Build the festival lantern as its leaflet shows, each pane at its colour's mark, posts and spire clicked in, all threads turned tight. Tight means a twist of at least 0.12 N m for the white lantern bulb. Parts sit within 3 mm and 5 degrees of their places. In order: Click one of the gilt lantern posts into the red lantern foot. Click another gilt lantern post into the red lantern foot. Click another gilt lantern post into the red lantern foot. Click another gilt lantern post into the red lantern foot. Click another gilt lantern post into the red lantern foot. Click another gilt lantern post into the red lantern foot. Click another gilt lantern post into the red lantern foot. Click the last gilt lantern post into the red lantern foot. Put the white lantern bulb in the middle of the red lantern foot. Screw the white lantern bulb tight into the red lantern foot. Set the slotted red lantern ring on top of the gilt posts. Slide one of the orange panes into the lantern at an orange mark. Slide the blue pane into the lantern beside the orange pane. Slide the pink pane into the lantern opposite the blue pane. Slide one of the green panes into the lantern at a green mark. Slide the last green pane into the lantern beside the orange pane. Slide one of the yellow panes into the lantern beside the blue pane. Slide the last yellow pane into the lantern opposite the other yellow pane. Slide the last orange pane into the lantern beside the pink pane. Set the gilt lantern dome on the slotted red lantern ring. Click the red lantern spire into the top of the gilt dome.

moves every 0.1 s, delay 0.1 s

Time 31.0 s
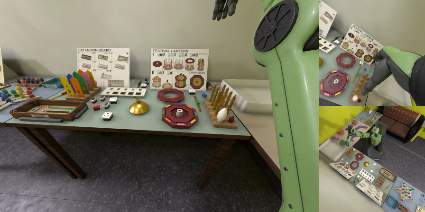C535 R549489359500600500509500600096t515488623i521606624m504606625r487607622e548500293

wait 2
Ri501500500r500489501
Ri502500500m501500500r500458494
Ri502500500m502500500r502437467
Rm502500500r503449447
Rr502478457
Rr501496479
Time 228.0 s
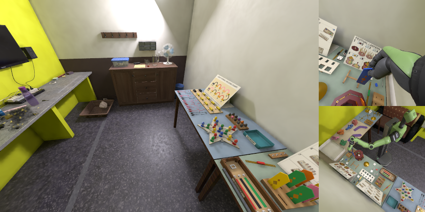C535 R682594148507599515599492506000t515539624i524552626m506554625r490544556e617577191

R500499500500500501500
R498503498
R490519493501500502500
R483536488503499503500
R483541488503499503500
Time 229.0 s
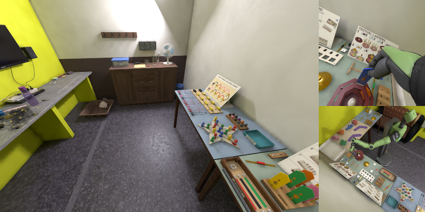C535 R675613144502598519600496509000t515539624i524552626m506554625r490544556e613585188

hold
R500499500
hold
hold
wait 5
R499502500501502499500
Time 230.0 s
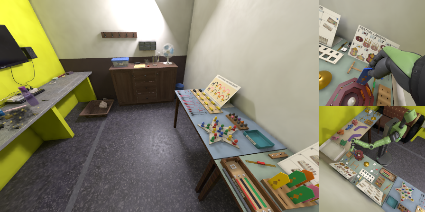C535 R675614143501598518600497509000t515539624i524552626m506554625r490544556e612585187

R499504499502503498500
R499505499502503499500
R500504500
R500506500
R500508500
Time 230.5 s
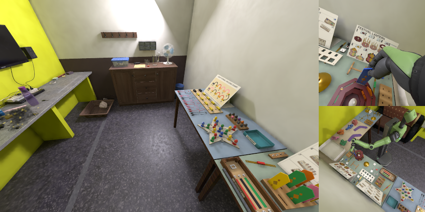C535 R675616143503598520600495506000t515539624i524552626m506554625r490544556e612587188

R500510501499498500500
R500509502499496500500
R500506501
hold
R499500500
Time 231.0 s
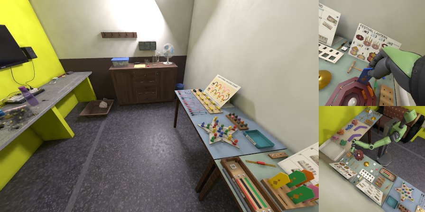C535 R675620144503598519599496509000t515539624i524552626m506554625r490544556e612588188

hold
hold
R500504500e500505500
R500511500e500512500
R500519500t504516495i498489496e500520500
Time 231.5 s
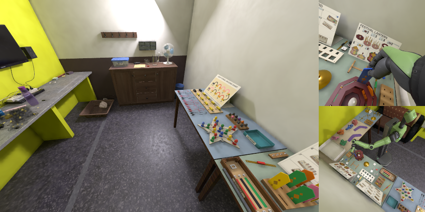C535 R675620144503598520599495509000t515539624i524552626m506554625r490544556e612587188

R500525500e500524500
R500530500e499526501
R499526500e499524501
R499523500e500523501
R500521500e500522501
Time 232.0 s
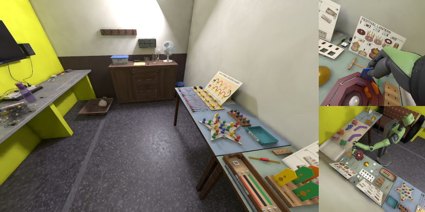C535 R675622144503598520599495509000t516539625i525552626m506554625r490544556e611587188

R500522500e500522500
R500521500e500522500
R500517500e501521500
R500509500e501515501
hold
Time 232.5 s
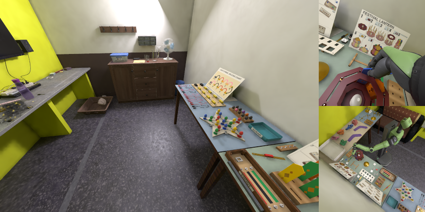C535 R675621144503598520599495509000t516539625i525552626m506554625r490544556e611587188

hold
hold
hold
hold
R499501500t503516494i496489495m500495498
R499501500
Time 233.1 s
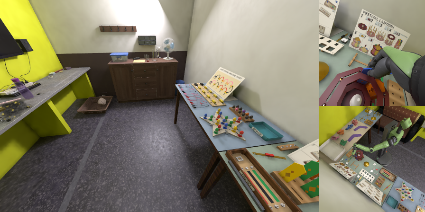C535 R675620144503598519599495509000t516539625i525552626m506554625r490544556e612588188

hold
hold
hold
R500501500500500501500
R501501500500499502500
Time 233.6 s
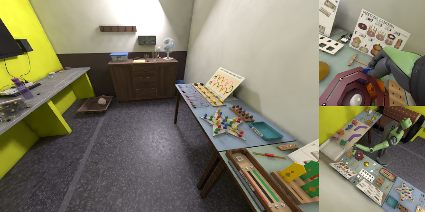C535 R675620144503598519599496509000t516539625i525552626m506554625r490544556e612588188

hold
hold
hold
R499502500
R499507500e500507500
R500512500e500512500
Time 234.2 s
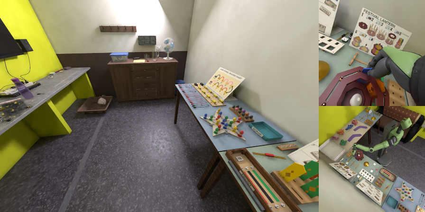C535 R675621144501598519599497510000t516539625i525552626m506554625r490544556e611587187

R500513500e500513500
hold
Rt501515494i497491497m500493497
hold
hold
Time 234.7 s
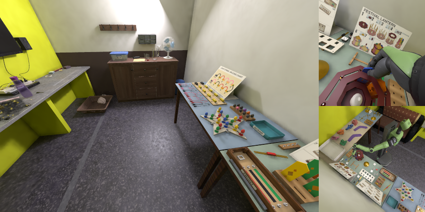C535 R676618144502598519599497510000t516539624i525552626m506554625r490544556e612587187

hold
R501508500
R501504500e499498500
R500499499e499493500
R500497499e499492500
R500497500
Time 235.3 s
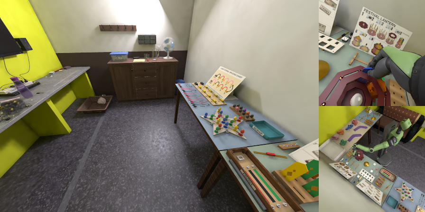C535 R675620144501598519599497510000t516539624i525552626m507554625r490544556e612587187

hold
hold
hold
hold
R500498500500500501500
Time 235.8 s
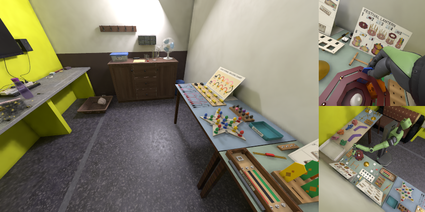C535 R675621144501598519599497510000t516539624i525552626m507554625r490544556e611587187

hold
hold
hold
hold
R499500500500500499500
hold
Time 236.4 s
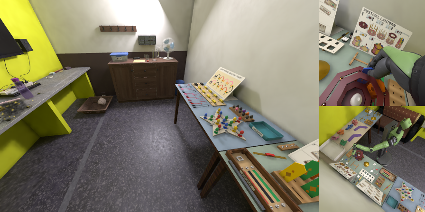C535 R675620144500598519600498510000t516539624i525552626m507554625r490544556e611587187

hold
hold
R500502500t502515495
R500507500e500507500
R499512500e500513500
R499512500e500513500
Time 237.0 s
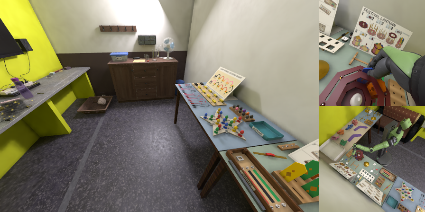C535 R675621144501598519599497510000t516539624i525552626m507554625r490544556e612586187

hold
hold
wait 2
Rt502511496i498493497m499495497
Rt500503499i499498499m500499499
Rt500499500i500501500m500501500
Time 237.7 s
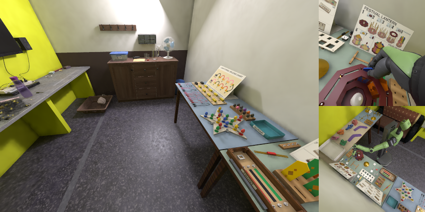C535 R675620144501598519599497510000t516539624i525552626m507554625r490544556e612587187

Rt500498500i500502500m500502500
Rt500497500i500503500m500504501
Rt500496500i500505500m500505501
Rt500495500i499508500m500508501r500498504
Rt499496500i499505499m500508501r500499505
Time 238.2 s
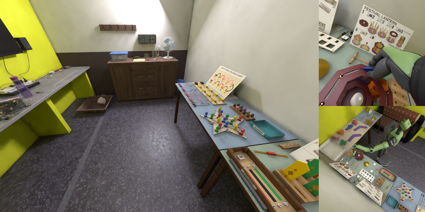C535 R675620144501598519599497510006t516535625i525556626m507556624r490544556e612587187

Rm500507501r500499505
Rm499505502r500499506
R500498500t499498500m499505501
R501489500499500500500r500499504
R502477500499501500500t500499500i500501500m500503501r500499502
